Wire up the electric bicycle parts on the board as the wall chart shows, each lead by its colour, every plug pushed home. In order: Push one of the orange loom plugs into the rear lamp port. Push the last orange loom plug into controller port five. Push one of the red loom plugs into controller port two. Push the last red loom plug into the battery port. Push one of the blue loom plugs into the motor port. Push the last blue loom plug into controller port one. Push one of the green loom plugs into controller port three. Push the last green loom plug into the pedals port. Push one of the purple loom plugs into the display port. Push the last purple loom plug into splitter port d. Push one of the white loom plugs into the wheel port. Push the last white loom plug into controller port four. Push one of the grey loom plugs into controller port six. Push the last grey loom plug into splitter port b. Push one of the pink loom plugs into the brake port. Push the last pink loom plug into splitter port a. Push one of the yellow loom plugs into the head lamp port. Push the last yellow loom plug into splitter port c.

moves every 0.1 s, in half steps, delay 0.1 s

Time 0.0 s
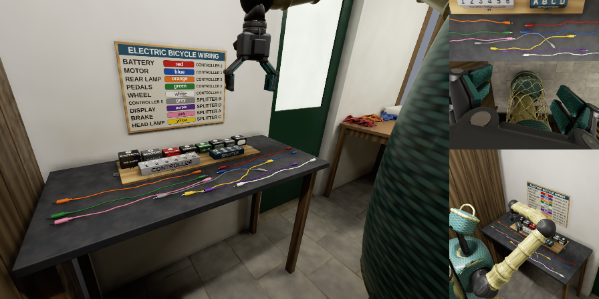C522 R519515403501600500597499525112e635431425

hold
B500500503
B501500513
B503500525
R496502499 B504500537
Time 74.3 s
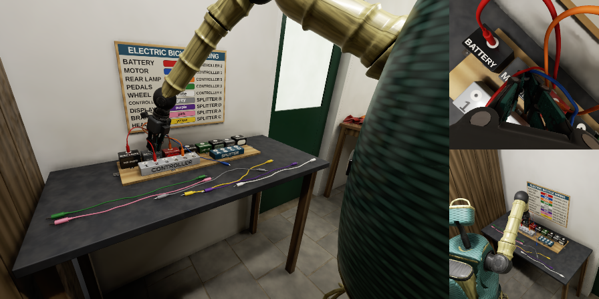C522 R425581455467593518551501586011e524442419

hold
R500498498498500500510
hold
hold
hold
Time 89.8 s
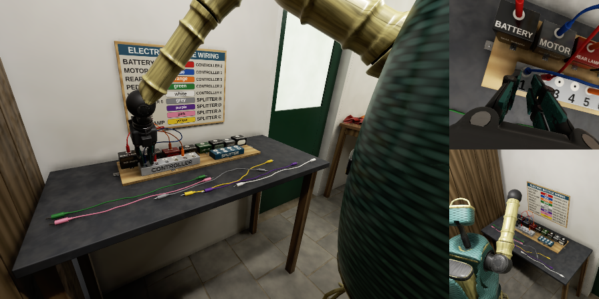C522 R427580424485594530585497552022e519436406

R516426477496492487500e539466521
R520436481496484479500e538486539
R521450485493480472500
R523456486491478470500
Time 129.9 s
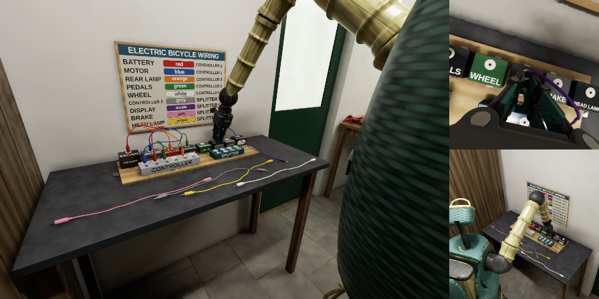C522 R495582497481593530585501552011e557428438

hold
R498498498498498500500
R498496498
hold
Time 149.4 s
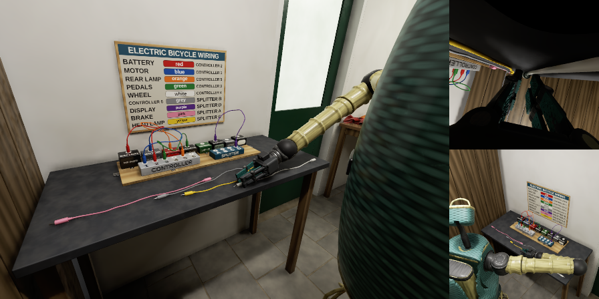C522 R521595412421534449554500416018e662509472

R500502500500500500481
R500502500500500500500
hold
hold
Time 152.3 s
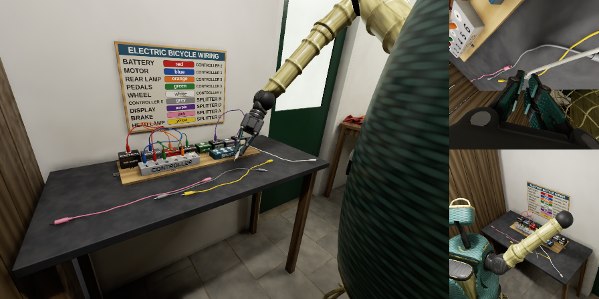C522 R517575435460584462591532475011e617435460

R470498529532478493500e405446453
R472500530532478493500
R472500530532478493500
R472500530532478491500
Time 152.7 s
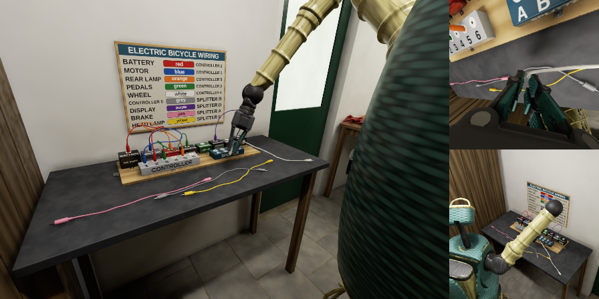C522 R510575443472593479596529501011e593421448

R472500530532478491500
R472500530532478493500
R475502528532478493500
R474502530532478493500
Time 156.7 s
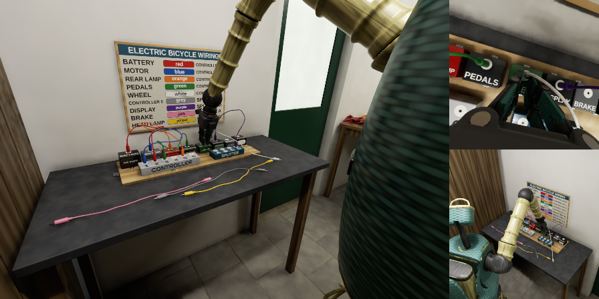C522 R478583487483594531585499552011e538430424

R500500500498500498500
hold
hold
hold
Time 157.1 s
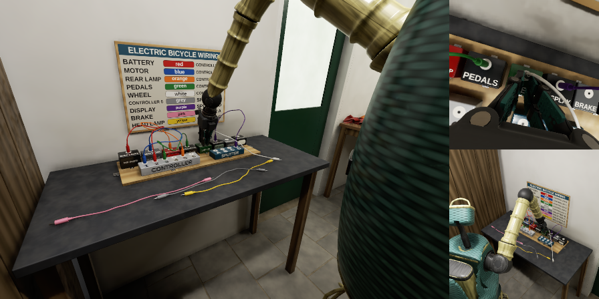C522 R478583487483594531585498552011e537430424

hold
hold
R500498498498498500500
hold
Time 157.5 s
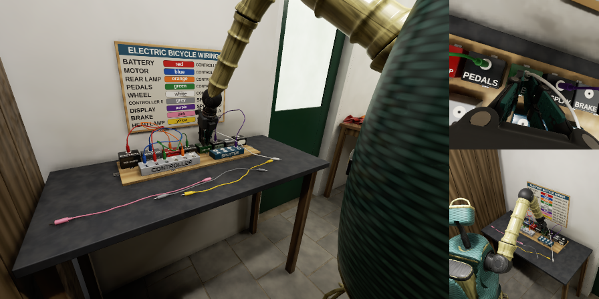C522 R478583487483594531585498552011e538430424

R500496498
hold
hold
R498496498500500500510
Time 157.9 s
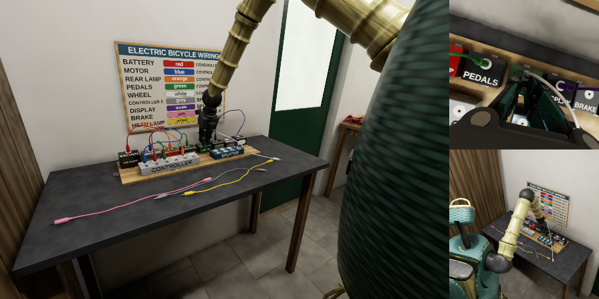C522 R478583487483594530585499553011e539430425

hold
hold
hold
R502494498
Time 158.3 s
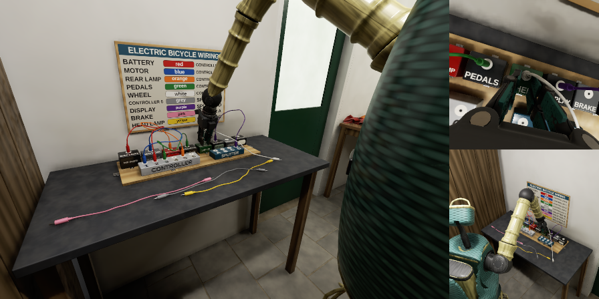C522 R478583487483594530585499553022e539430425

R505478493
R509454485498500498500
R510428477499498496500
R515414472494496491500
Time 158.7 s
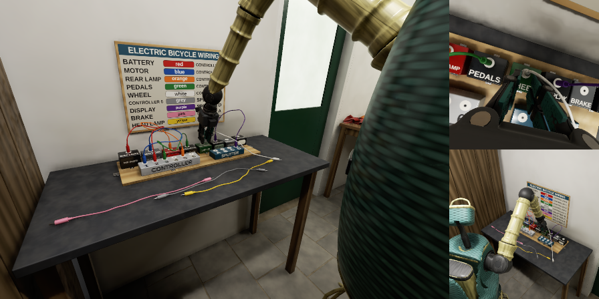C522 R479578486483594529585499553021e542426424

R520404469487492483500
R527404462481488478500
R533410453480486474500e580462516
R538424438479486472500
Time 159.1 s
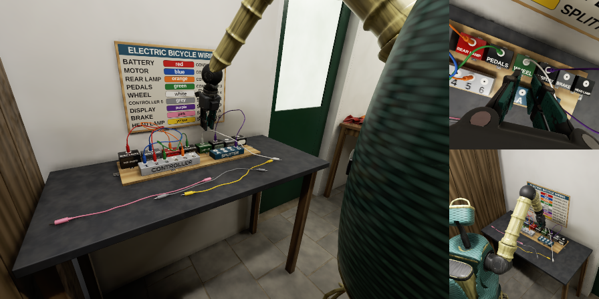C522 R483559479492597521582494558021e557414423

R544442425479486472500
R553464418479486472500
R561484419477486471500
R573502432477486469508e522502514
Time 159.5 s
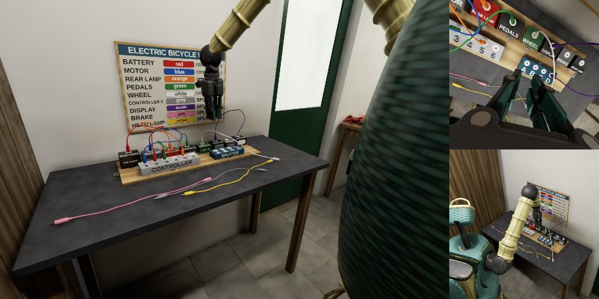C522 R492546464510599507573488567021e567407423

R586516452477486469500
R593526478477486471500
R595532503477486471500
R596538519477486469500
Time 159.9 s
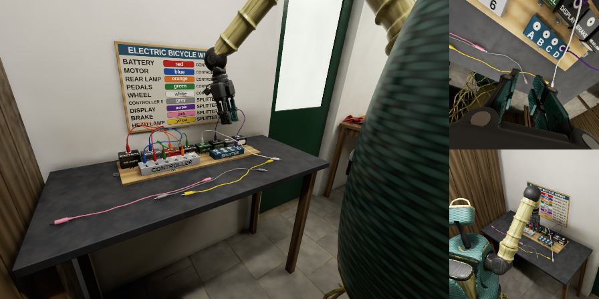C522 R510548453530595493563486576030e572408426

R594542531479486470500
R593544537479486472500e500548555
R592542541479486472500e498552555
R592542541479484470500e492552547
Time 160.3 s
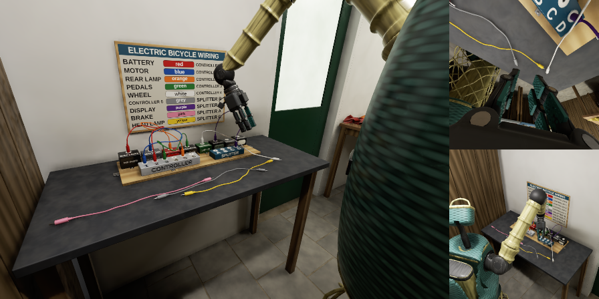C522 R529556459549585482552487584029e574416437

R591544538479484470500
R589546538479486470500
R587550538481486472500
R579558534481486472500e472570542
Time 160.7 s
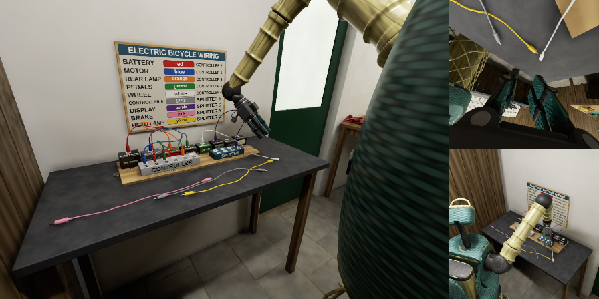C522 R549565467568570476541492591029e572428446

R568568530481486472500e466580541
R551572521484488477500e461580534
R528568513489490484500e461572524
R511554504
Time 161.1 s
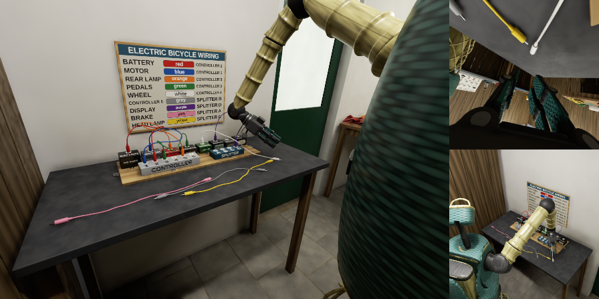C522 R564580474582551474531499595029e564447456

R504538499498498498500
R502520498
R500508500
hold
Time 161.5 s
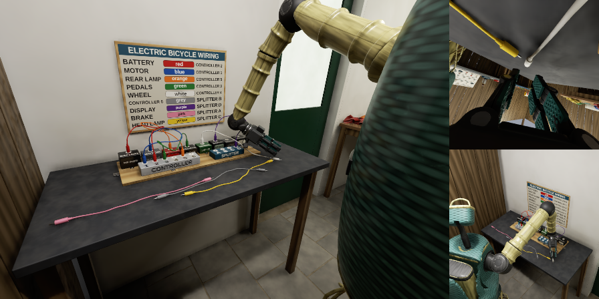C522 R565587474584548474529500596029e561452457

hold
hold
hold
hold
R499512496500500498489
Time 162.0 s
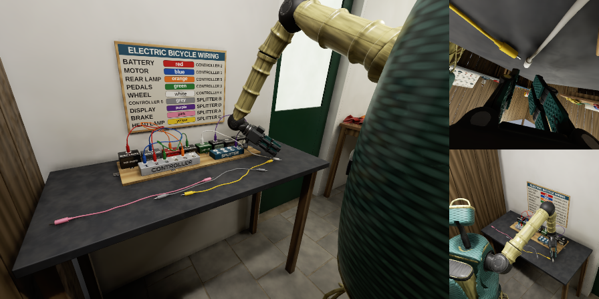C522 R564587475584549474529500596029e561452457

R499524492
R499528494
R501522496
R500516498
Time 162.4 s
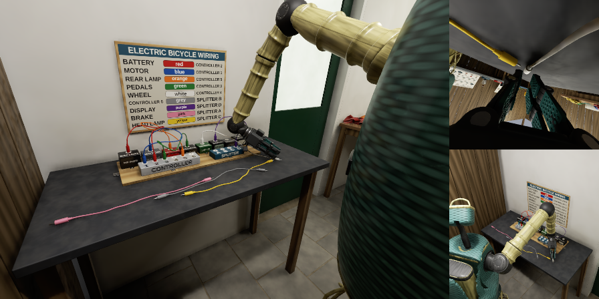C522 R564591474584548474529500596018e559456458

R500510498
R498506498
hold
R500504500500500502482
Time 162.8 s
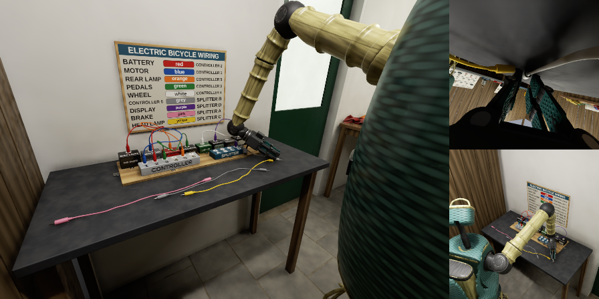C522 R564594473584548474529500596018e558458458

R500504500
hold
hold
hold
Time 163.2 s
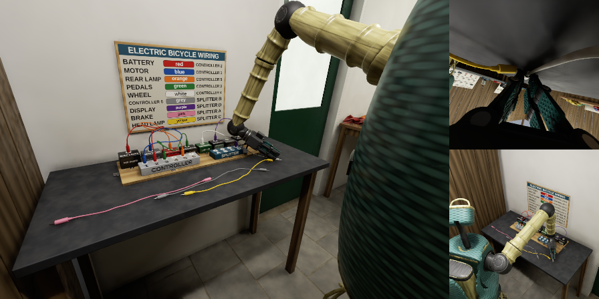C522 R564594473584548474529500596011e558458458

hold
hold
hold
Re509504508
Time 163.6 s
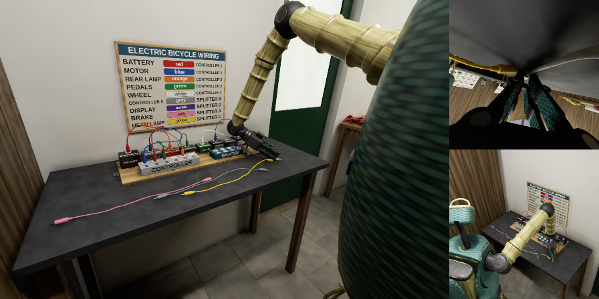C522 R564594473584548474529500596011e558458458

Re525508517
Re542512526
Re550516529
Re552518529
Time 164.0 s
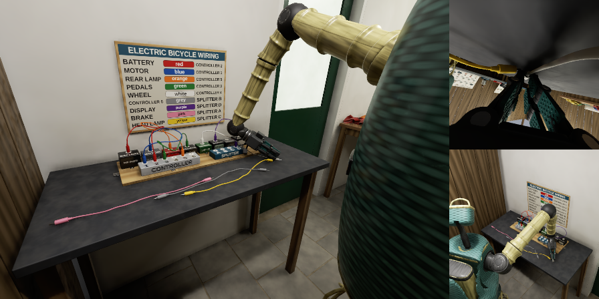C522 R564594473584548475529500596011e563459461

Re552520529
Re552524529
R500498500e548518525
R500482500e537498511
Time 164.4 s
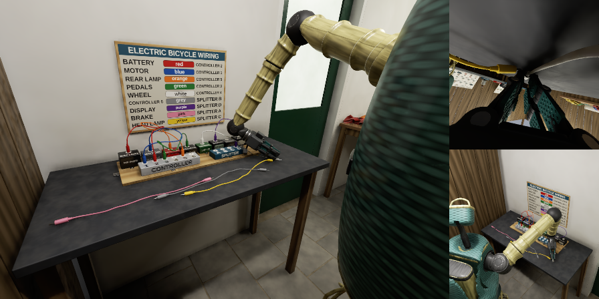C522 R564594473584548475529500596011e573463467

R496462497502502502500e529474499
R480436488508504510500e529446487
R459428479513506517500e532432481
R437440466517510521500e524438478
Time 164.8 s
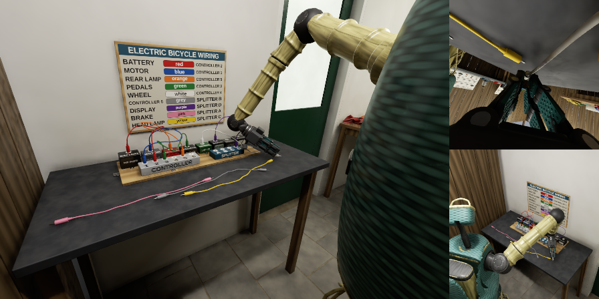C522 R563587473582552475530499595011e580457467

R420458459520514526500e512448478
R412476456521514528500e502458478
R409484453521514528500e496464479
R411490454521514528500e491470480
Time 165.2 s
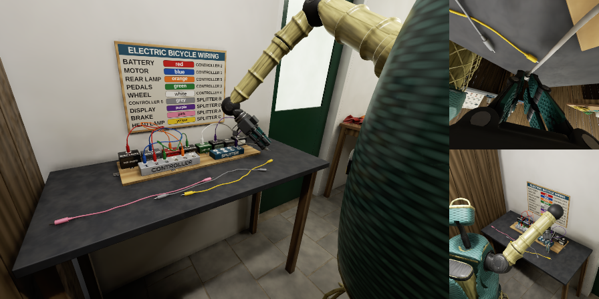C522 R547577465569569478539491592011e583445462

R409492451521514530500e490468478
R411496452521514530500e486466475
R411496452521514530500e481468472
R411494450521512530500e477466469
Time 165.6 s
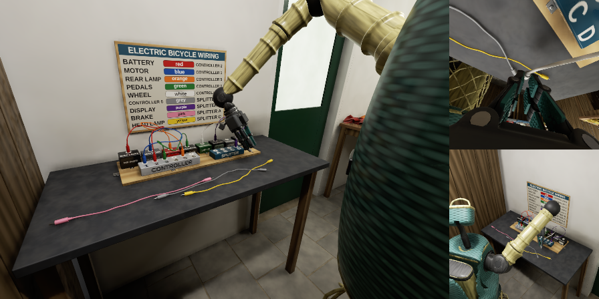C522 R526576454549586486551485585011e578437455

R412496448521512530500e469466466
R411496450521514532500e461464458
R411498450521514530500e454462451
R411500450521514530500e443462441
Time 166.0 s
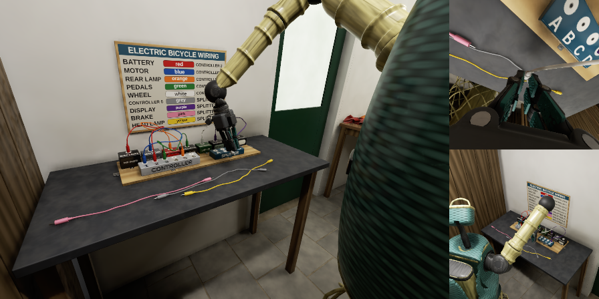C522 R509575444531595495560484578011e572431449

R412502448521512530500e433460429
R410500447523512531500e426458416
R410502445523512531500
R411504450521512530500e410466387
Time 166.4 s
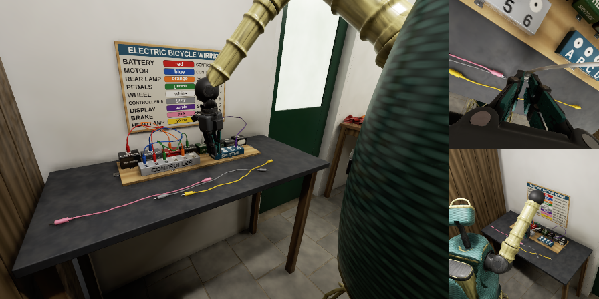C522 R490575434510599510571486569011e558423434

R410504460521512530500e415480394
R407506475521514530500e421494407
R414510495519512528500e429506422
R436510519516508523500e441508431
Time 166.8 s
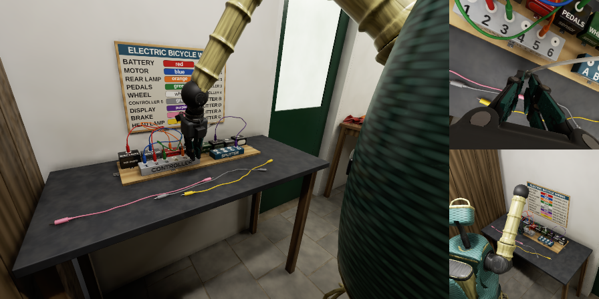C522 R471576426491596525579492560011e540418413

R457510535515508519500e442504415
R468508541513508517500e441506408
R468506545512506514500e454512437
R466504553510504510500
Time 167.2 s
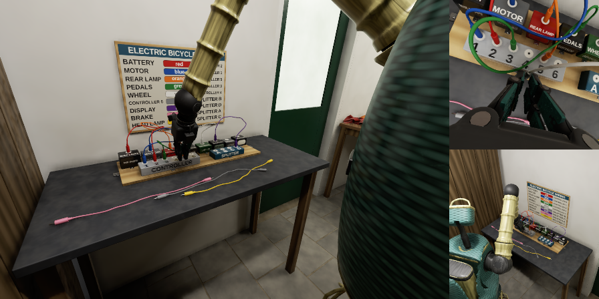C522 R460578432479591536584498554011e528420397

R471504552507502507500
R479502537
R489498518
R497498506
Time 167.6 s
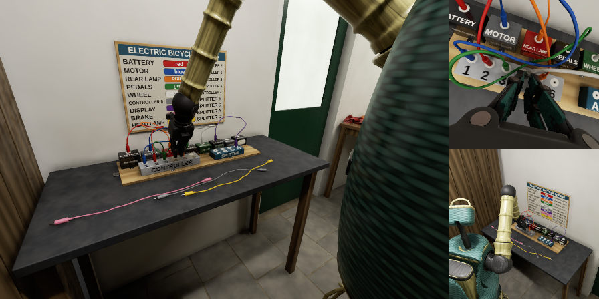C522 R454579441475588541585500553011e524423395

hold
hold
hold
R500500500
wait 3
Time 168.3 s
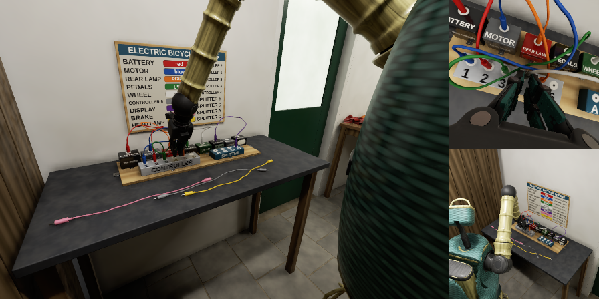C522 R453578442475588541585500553011e524424396

R496502499
R494504499502502502500
R494504499
R494504497
R498506500
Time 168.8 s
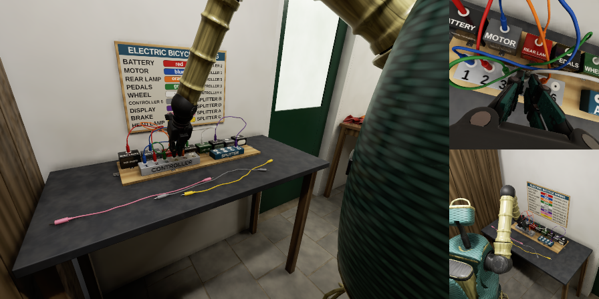C522 R452579442474587542585500552011e522425394

R500510500e492508499
R500512500e496508509
R500510500e507508530
R500508502491500494500e528508570
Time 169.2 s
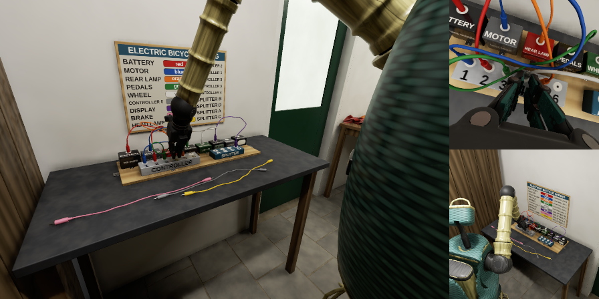C522 R452581442474587542585500552011e521426394

R500508502482500489500e547514604
R500510502478500488500e554524619
R502512500479500490500
R502514498485500493500
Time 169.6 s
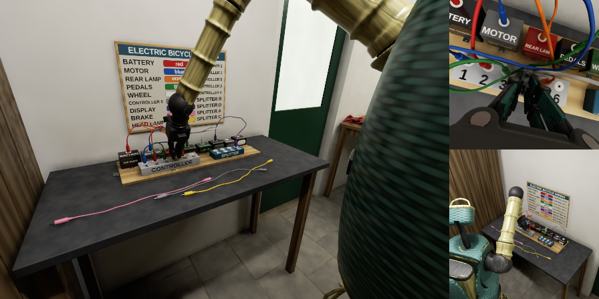C522 R452582442480592534586500552011e528428411

R500520498
R501526496
R501530496
R500534498
